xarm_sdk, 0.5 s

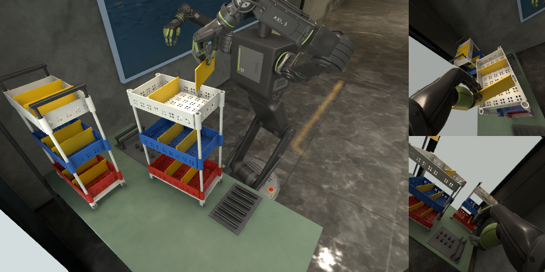R 272 -449 587, 36 17 -92, 83 39 39, 25, tips 15 27 124, 24 66 125, 6 67 125, -10 40 66, -22 39 60. L 455 143 715, 4 -5 -100, -61 79 -6, 0, tips 14 -40 124, 23 -54 126, 6 -55 125, -10 -44 55, -22 -42 50. Base. Camera 876 738 1002, -43 -63 -64, -81 58 -2
right.set_servo_cartesian([272.3, -448.6, 586.5, 156.8, 0.1, 115.3])
right.set_gripper_position(220)
right.move_thumb(15.0, 26.9, 124.2)
right.move_index(23.8, 66.5, 125.0)
right.move_middle(5.8, 67.0, 125.4)
right.move_ring(-9.8, 39.9, 66.1)
right.move_little(-21.5, 39.3, 59.6)
left.set_servo_cartesian([454.8, 142.8, 715.4, -176.4, 0.0, -142.1])
left.set_gripper_position(0)
left.move_thumb(14.0, -40.1, 124.5)
left.move_index(23.1, -53.5, 125.7)
left.move_middle(5.6, -54.6, 125.1)
left.move_ring(-9.7, -43.5, 55.5)
left.move_little(-22.1, -41.9, 50.4)
base.move(0.0, 0.0, 0.0)

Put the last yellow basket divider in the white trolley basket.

right.set_servo_cartesian([273.4, -449.7, 585.8, 156.8, 0.0, 115.3])
right.set_gripper_position(221)
right.move_thumb(15.0, 26.3, 124.7)
right.move_ring(-9.8, 39.8, 66.1)
right.move_little(-21.7, 39.5, 59.0)
left.set_servo_cartesian([493.1, 50.3, 669.0, -176.4, 0.2, -154.6])
left.move_thumb(15.8, -54.0, 119.5)
left.move_index(22.1, -45.0, 122.9)
left.move_middle(5.3, -47.5, 121.3)
left.move_ring(-9.8, -43.7, 55.3)
left.move_little(-21.7, -41.9, 50.4)
